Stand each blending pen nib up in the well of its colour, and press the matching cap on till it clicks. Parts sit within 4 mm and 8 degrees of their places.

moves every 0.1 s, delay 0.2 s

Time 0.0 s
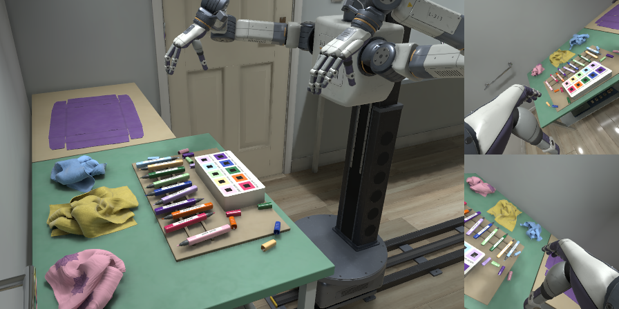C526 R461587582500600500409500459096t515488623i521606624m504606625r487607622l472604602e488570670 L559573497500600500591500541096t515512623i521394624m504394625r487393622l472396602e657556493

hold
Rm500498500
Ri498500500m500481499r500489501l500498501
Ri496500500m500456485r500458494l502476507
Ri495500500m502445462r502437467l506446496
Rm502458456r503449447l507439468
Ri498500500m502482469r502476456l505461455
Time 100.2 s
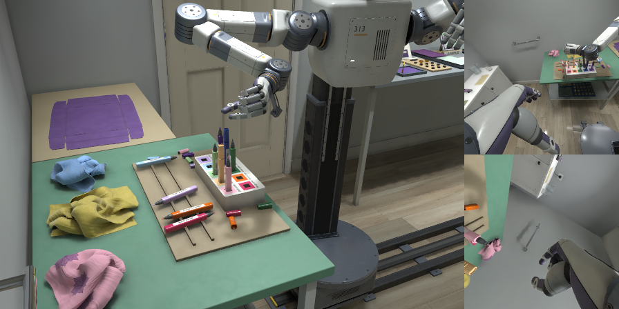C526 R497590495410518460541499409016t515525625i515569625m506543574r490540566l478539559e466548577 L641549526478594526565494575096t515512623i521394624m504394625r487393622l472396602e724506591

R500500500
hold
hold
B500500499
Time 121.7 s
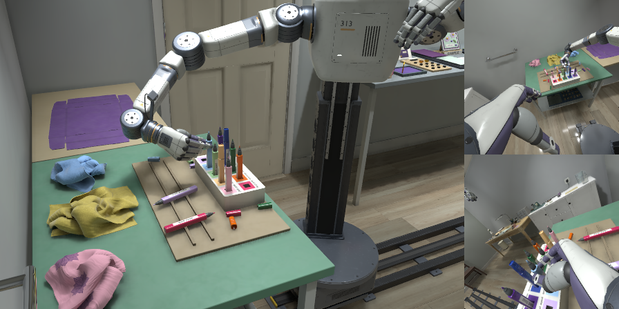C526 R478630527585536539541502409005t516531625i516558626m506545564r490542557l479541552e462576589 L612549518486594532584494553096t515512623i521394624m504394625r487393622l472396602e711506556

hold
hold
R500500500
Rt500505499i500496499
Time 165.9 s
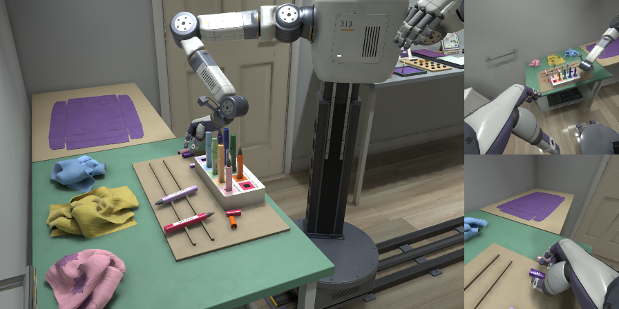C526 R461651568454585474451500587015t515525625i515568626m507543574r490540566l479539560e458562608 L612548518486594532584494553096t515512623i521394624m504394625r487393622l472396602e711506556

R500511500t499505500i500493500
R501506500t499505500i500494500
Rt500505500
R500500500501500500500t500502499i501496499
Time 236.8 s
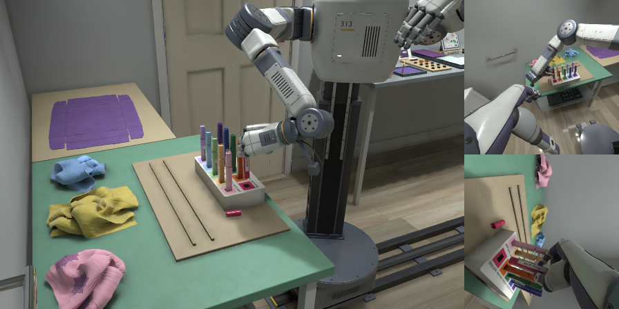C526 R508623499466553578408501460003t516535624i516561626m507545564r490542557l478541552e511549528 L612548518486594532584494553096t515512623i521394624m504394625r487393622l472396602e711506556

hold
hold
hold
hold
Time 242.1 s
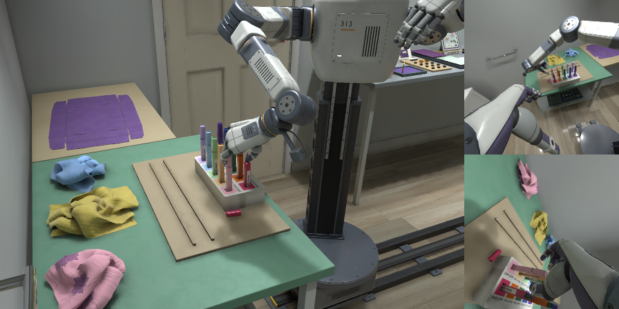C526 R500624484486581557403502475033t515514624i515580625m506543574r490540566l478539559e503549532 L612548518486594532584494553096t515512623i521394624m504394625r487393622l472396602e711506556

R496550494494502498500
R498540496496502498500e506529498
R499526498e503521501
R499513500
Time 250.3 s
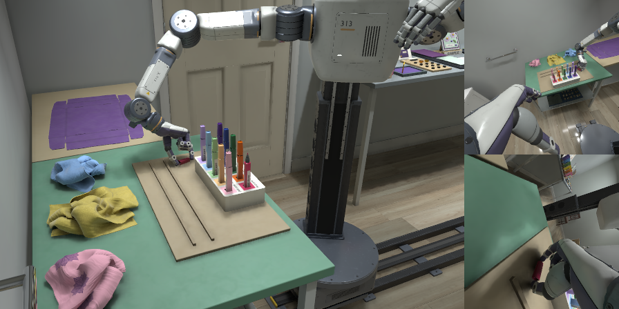C526 R457656557533587463575500566031t515515624i515578625m506543568r490542559l478541553e458560605 L612549518486594532584494553096t515512623i521394624m504394625r487393622l472396602e711506556

Rr500500502l500500502
R500500500t501500500m500500502r500499504l501500503
R500498500t501506500i500495500m500501500r500499503l501500502
R500490500t501511499i501491499m500500497r500500499l501500499
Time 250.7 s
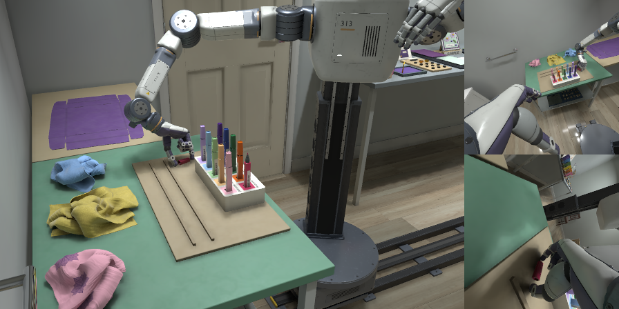C526 R457656557533587463575500566035t515512624i515580625m506543574r490541564l478539558e458560605 L612548518486594532584494553096t515512623i521394624m504394625r487393622l472396602e711506556

R500484500t501513499i501488499r500500497l500500497
R500487500t499498500i499503500m500500501r500500501l500500501
Rr500500502l500500502
Ri499508501l500500502
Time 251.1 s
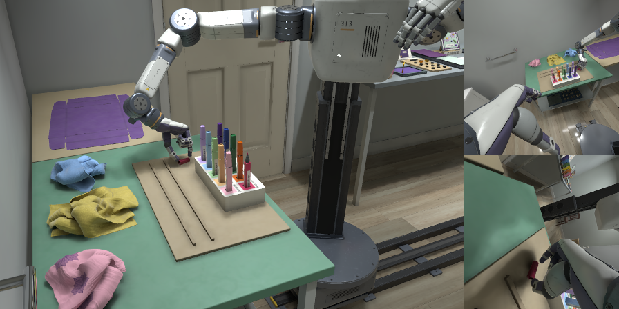C526 R457652557533587463575500566020t516522624i516571624m506543572r490540564l479539557e458559608 L612548518486594532584494553096t515512623i521394624m504394625r487393622l472396602e711506556

Rl500500501
R500500500
R500497500500499502500t500506500i500490500
R501494500500496505500
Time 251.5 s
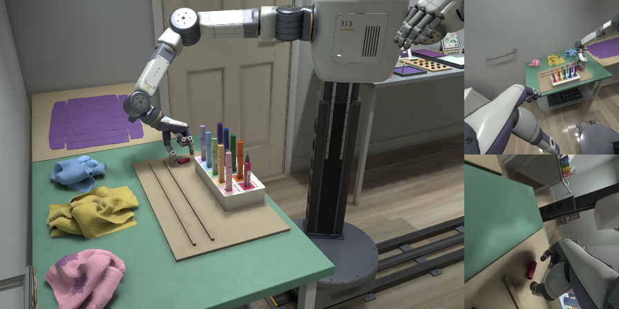C526 R457652557533587463575500566031t515515624i515579625m506544574r490540566l478539560e458559609 L612549518486594532584494553096t515512623i521394624m504394625r487393622l472396602e711506556

R501491499500492508500i500494500
R502491500501488511500t500504500i500497500
R502492499501486513500t500503500
R502494499501485514500t500503500
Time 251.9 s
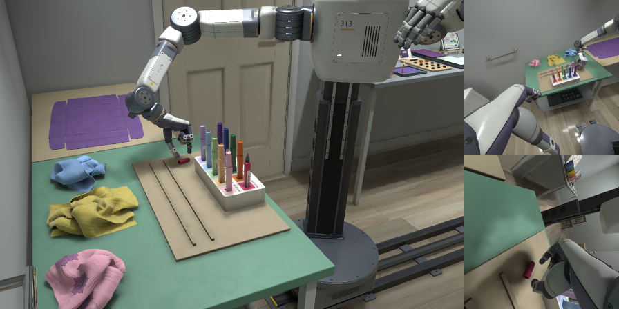C526 R457649557528590467567507574021t515521624i515570626m506544574r490540566l478539560e458558612 L612548518486594532584494553096t515512623i521394624m504394625r487393622l472396602e711506556

R501495500501486514500t500501500i500497499
R502496500501486515500t501505499i501493498m500500499r500500499l500500499
R502496500501485515500t500501500i500498500m499500500r500499500l501500500
R502496500501485515500t500505499i500496499m500500499r500500499l501500499
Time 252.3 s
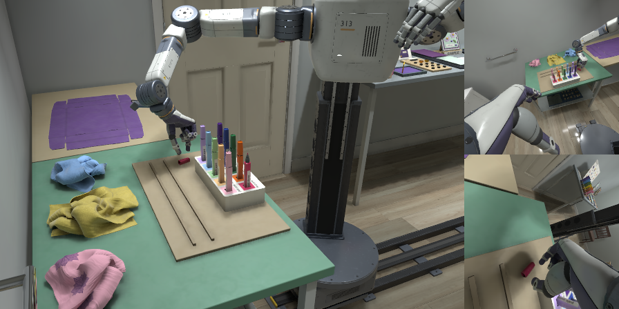C526 R457647558515595472548518586016t515524624i515566625m506544574r490540566l478539560e459557615 L612548518486594532584494553096t515512623i521394624m504394625r487393622l472396602e711506556

R502497500501485514500t501508499i501493499m500500497r500500497l501500497
R502497500501486514500t500500501i500503501m500500501r500500501l500500501
R502497500501486514500l500500501
R502496500501486514500t499495501m500500502r500500502
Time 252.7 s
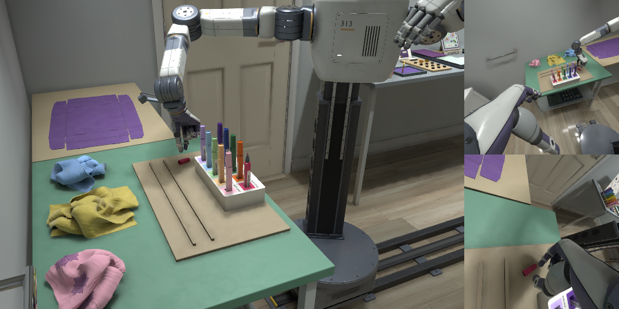C526 R457645558501597475524524594007t516530623i516562624m506544572r490540564l479539558e459557616 L612548518486594532584494553096t515512623i521394624m504394625r487393622l472396602e711506556

R503496500501486514500
R503497500501486514500
R502497501501485514500
R502497501501485514500
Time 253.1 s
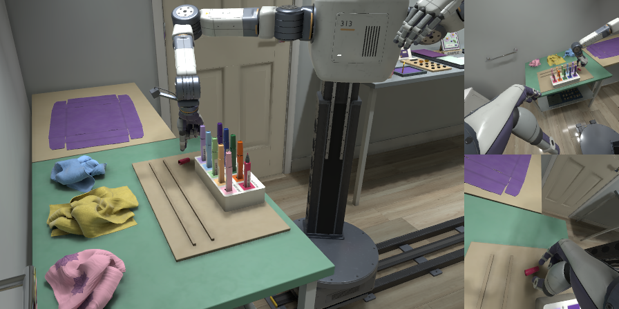C526 R458644558486596475500525597015t515526624i516568626m506544574r490540566l479539559e459557616 L612548518486594532584494553096t515512623i521394624m504394625r487393622l472396602e711506556

R502497501501486515500
R502498501501486515500
R502497501501486514500
R502497501501486514500
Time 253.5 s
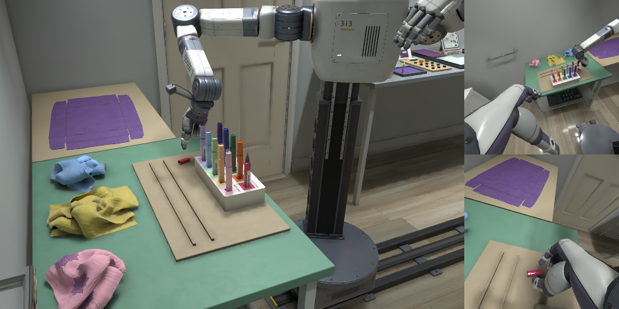C526 R458642558472592472474521594015t515525624i516568626m506544574r490540566l479539559e459557615 L612548518486594532584494553096t515512623i521394624m504394625r487393622l472396602e711506556

R502498501501485514500
R502500501501485514500
R502504501500486514500
R501512501500486514500
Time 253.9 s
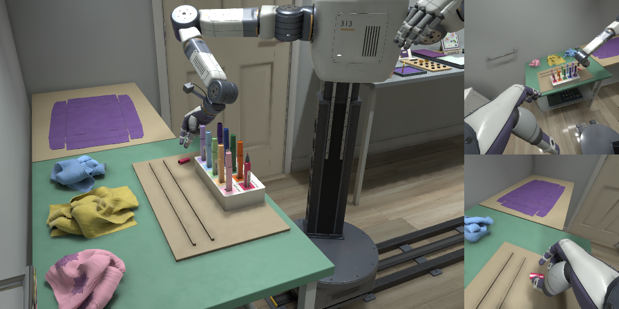C526 R458641558461585466451513587015t515525624i516568626m506544574r490540566l479539559e458557613 L612548518486594532584494553096t515512623i521394624m504394625r487393622l472396602e711506556

R501520501501487513500
R501524501501490510500
R501520501500494506500
R500511501
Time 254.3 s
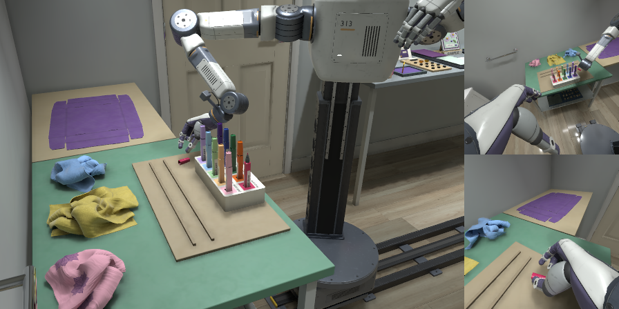C526 R459648558453578458436502576015t515525624i516568626m506544574r490540566l479539559e458561605 L612548518486594532584494553096t515512623i521394624m504394625r487393622l472396602e711506556

hold
hold
hold
R500508499501500501500t500505500i500494500
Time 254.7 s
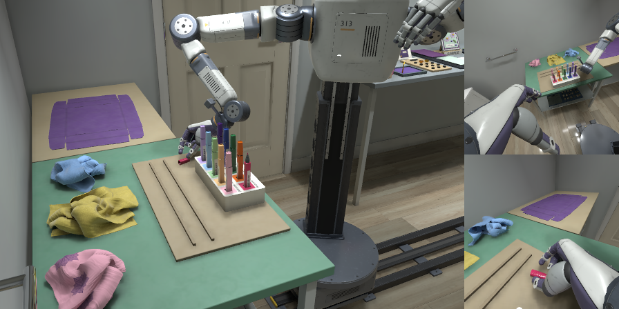C526 R459651558452577457434501575015t515525624i516568626m506544574r490540566l479539559e458562603 L612548518486594532584494553096t515512623i521394624m504394625r487393622l472396602e711506556

R499515500
R499516500t500505500i500494500
R500511500t500504500i500493500
R501506500t500504500
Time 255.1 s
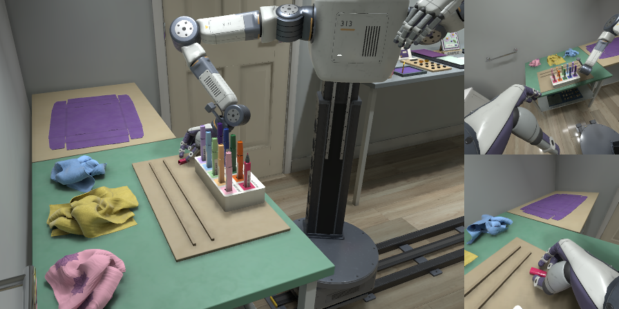C526 R458655558452577458434499575008t515530624i516562626m506544574r490540566l479539559e459564600 L612549518486594532584494553096t515512623i521394624m504394625r487393622l472396602e711506556

Rt500504500
Rt499500500i500496499
Rt499504499i501492498m500500499r500500499
Rt500506498i502491497m500500497r500500497l500500497
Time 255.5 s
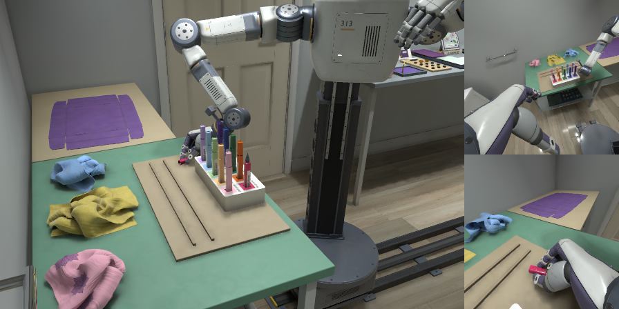C526 R458656558451576458434500575004t516532625i515559626m506544574r490540566l479539559e459565599 L612548518486594532584494553096t515512623i521394624m504394625r487393622l472396602e711506556

R500499500t499507498i501491497
R500488500i501492498m500500497r500500497
R500474499501500499500t499506498i501494498m500500497r500500497l500500498
R503461497500502497500t501506499m500500497r500501498l500501498
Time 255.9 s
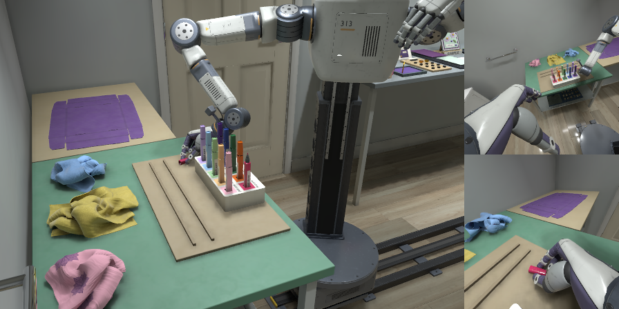C526 R458655558452577458434500575004t515532625i516557626m506544571r490540563l479539557e459564600 L612549518486594532584494553096t515512623i521394624m504394625r487393622l472396602e711506556

R505453493498505494500i501494498
R509453489497508490500
R511455485497511487500
R513457482497512485500
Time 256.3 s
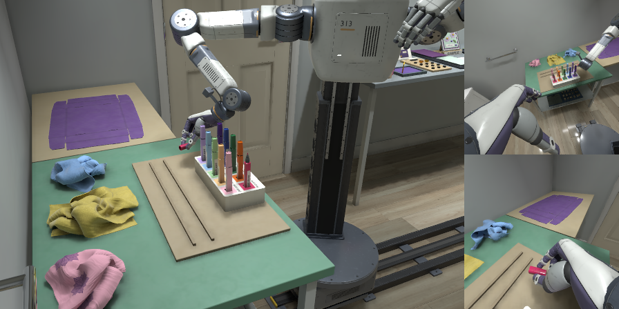C526 R461637556456580459439506579004t515531625i516557626m506544568r490541561l478540555e458558611 L612548518486594532584494553096t515512623i521394624m504394625r487393622l472396602e711506556

R513459481497512485500
R514461481496513484500t501507498r499501499
R514465482496513484500i501493498m500500499
R514473482497512484500l500500499
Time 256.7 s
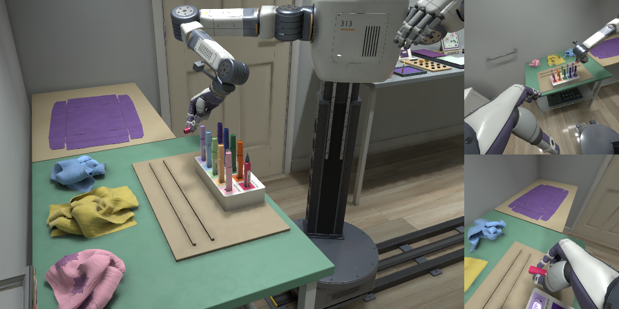C526 R467620549467587462457522588004t515532625i516557626m506544568r490541561l478540555e458556613 L612549518486594532584494553096t515512623i521394624m504394625r487393622l472396602e711506556

R513481482497512485500m500500498r500500499
R513488481496513485500i501494498m500500499
R513492482496513484500t501506499l501500500
R513494483497513484500m500500501
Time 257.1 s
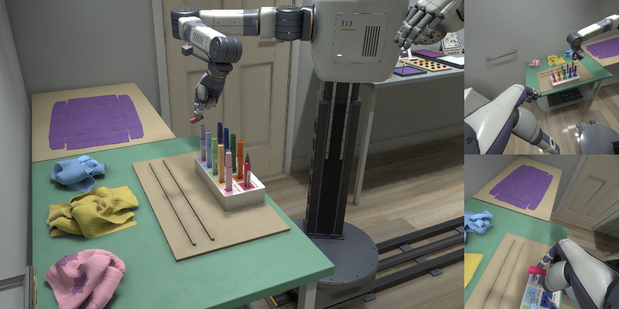C526 R473611541480591463479533592004t515532625i516557626m506544567r490541560l478540554e458555609 L612548518486594532584494553096t515512623i521394624m504394625r487393622l472396602e711506556

R513495483497512484500r500500501
R514496483496512485500t501506498l500500501
R514496482496512484500
R513497483496513484500
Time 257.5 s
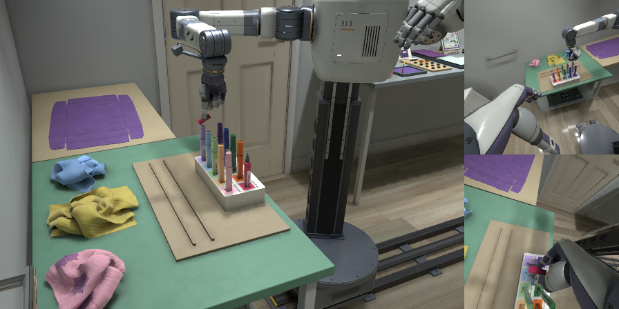C526 R479609534494592461504540592004t516532625i516557626m507544568r490541560l479540554e458555605 L612548518486594532584494553096t515512623i521394624m504394625r487393622l472396602e711506556

R513499483496513484500
R514500483496512484500
R514501484497512485500
R513501484497512485500
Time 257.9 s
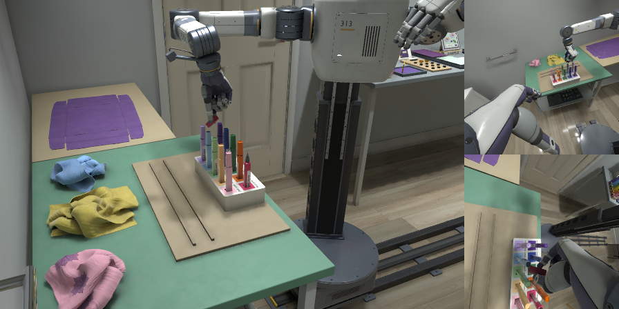C526 R485608527507589456530540586004t516532624i516557626m507544568r490541560l478540555e458555602 L612548518486594532584494553096t515512623i521394624m504394625r487393622l472396602e711506556

R513501483496513484500
R514500483496513484500
R514501484496512484500
R514501484496512484500
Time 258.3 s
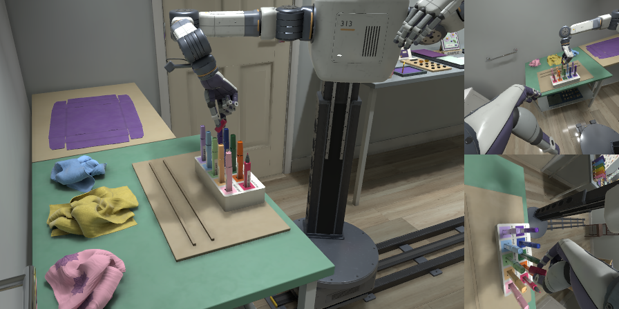C526 R491608519517585450554535577004t516532624i516557626m507544568r490541560l478540555e458556601 L612548518486594532584494553096t515512623i521394624m504394625r487393622l472396602e711506556

R514501484496513484500
R514501484496513485500
R514501484496512485500
R514502484496512484500e500498500 Le499500500
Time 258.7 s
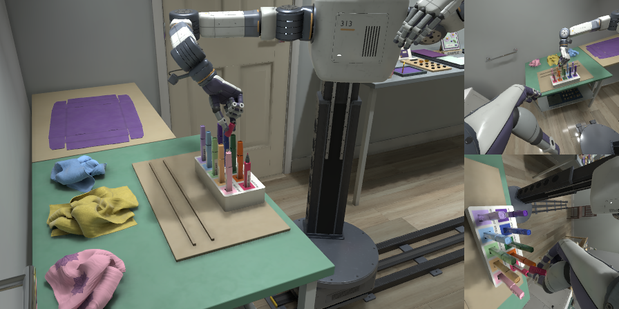C526 R498609512525577441573524564004t516532624i516557626m507544568r490541560l478540555e458556602 L612548518486594532584494553096t515512623i521394624m504394625r487393622l472396602e711506556

R514503484496512484500t501507498
R514504484496512485500i501493498r500500499l501500499
R514509486497511486500m500500499
R510512488497509489500
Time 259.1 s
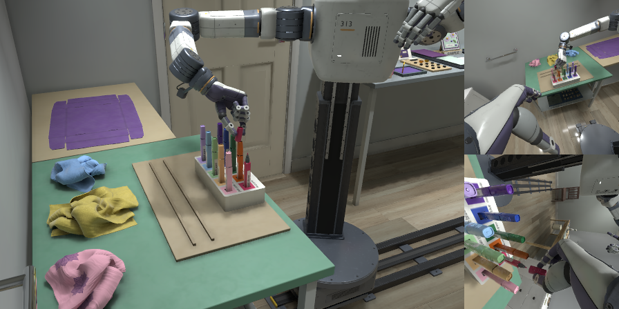C526 R504609505531567433587510549003t516532624i516558626m507544568r490541560l478540555e458556601 L612548518486594532584494553096t515512623i521394624m504394625r487393622l472396602e711506556

R506513492498506492500
R503508497499503496500t501506499i501494499
hold
R500500500m500500501l500500501
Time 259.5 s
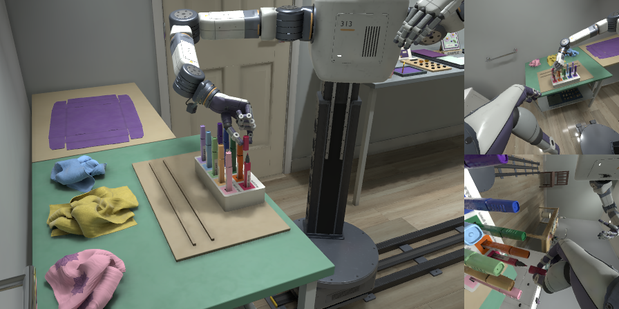C526 R507614501532562428592500540004t516532624i516558626m507544567r490541560l479540554e458558600 L612548518486594532584494553096t515512623i521394624m504394625r487393622l472396602e711506556

Rr500500501
hold
hold
R502500501500496498500
R503502502500492497500
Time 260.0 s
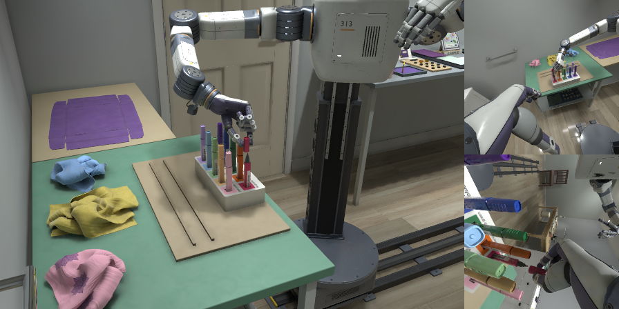C526 R507614501532562428592500540004t516532625i516558627m507544568r490541561l478540555e458558600 L612548518486594532584494553096t515512623i521394624m504394625r487393622l472396602e711506556

R502505501
R500509500
R500513500
R500516500
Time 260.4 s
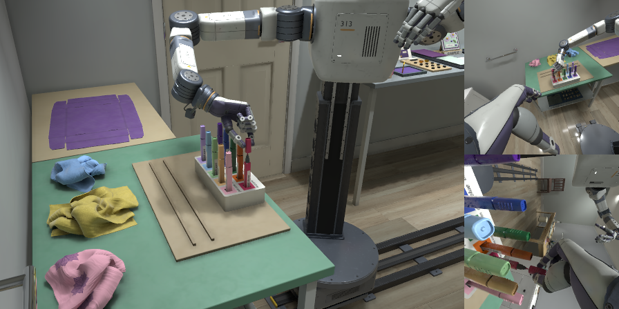C526 R508616502538561430588498547004t516532625i516558627m507544568r490541561l478540555e459558597 L612549518486594532584494553096t515512623i521394624m504394625r487393622l472396602e711506556

R500515500
R500511500
R500506500
hold
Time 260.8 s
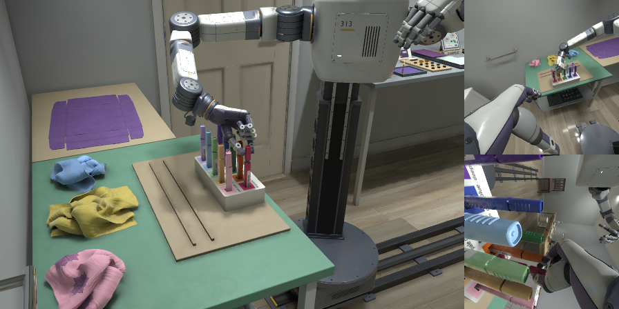C526 R508621502538561430589498546004t516532625i516558627m507544568r490541561l478540555e459559595 L612548518486594532584494553096t515512623i521394624m504394625r487393622l472396602e711506556

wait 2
R500500500
Rt500503499i500497499
Rt501500500i500499500
R500501500t500498500i500502500
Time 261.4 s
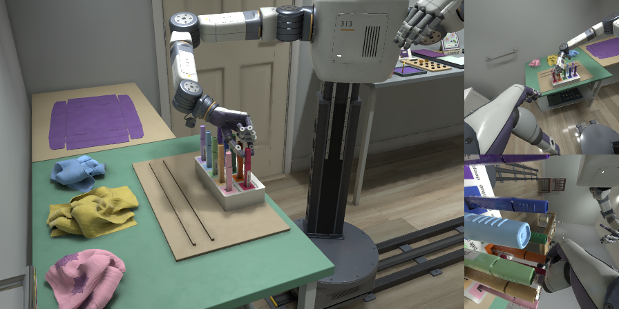C526 R508622502538561430589498546004t516532625i516558627m507544568r490541561l478540555e459560595 L612548518486594532584494553096t515512623i521394624m504394625r487393622l472396602e711506556

Rt500496500i500504500
Rt499490500i499513499m500500502r500500501l500500501
Ri499511499m500499503r500499503l500499502
Rt499497500i499507499m500499504l501499503
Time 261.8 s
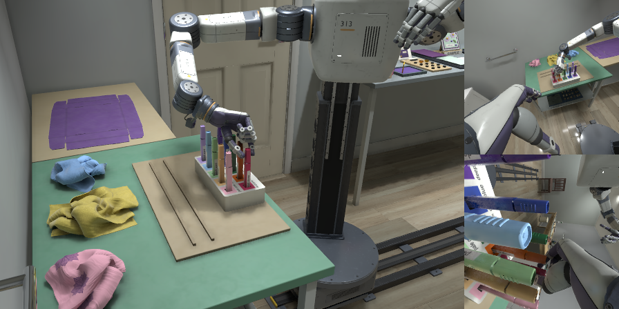C526 R508622502538561430589498546011t516527625i516563627m507544568r490541561l478540555e459560595 L612548518486594532584494553096t515512623i521394624m504394625r487393622l472396602e711506556

Ri500501500m500499503r500499503l501499503
Rt499503500i500499500m500500502r500500502
R500499500m500500502r500500502l500500502
R500492501
R499481502501500499500m500501502r500500501
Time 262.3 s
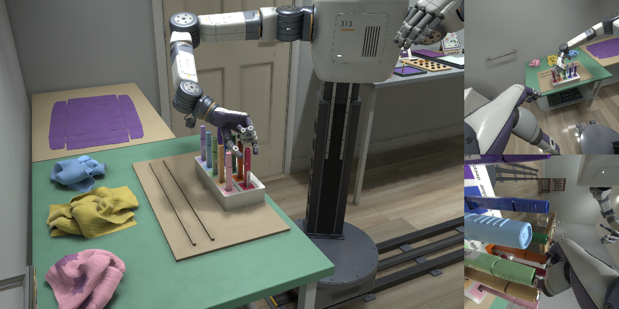C526 R508622502538561430589498546016t515525625i515570626m507543572r490540565l479539559e459560595 L612548518486594532584494553096t515512623i521394624m504394625r487393622l472396602e711506556

R497472506504502498500
R494470513509505498500
R491475519513508497500
R489483522516510497500
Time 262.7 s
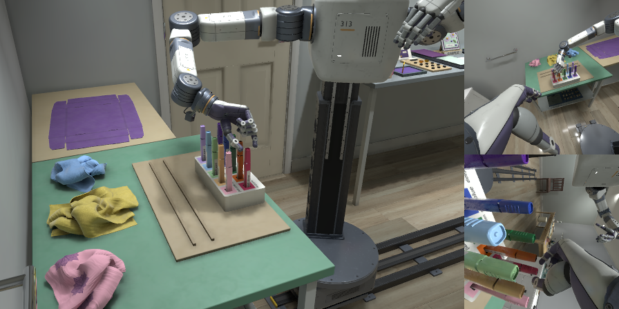C526 R507614504538563432589494545016t515525625i515569626m507544574r490540566l479539560e458558600 L612549518486594532584494553096t515512623i521394624m504394625r487393622l472396602e711506556

R489491522517510496500
R489495522517510496500
R489496523517510496500
R488497523517510496500
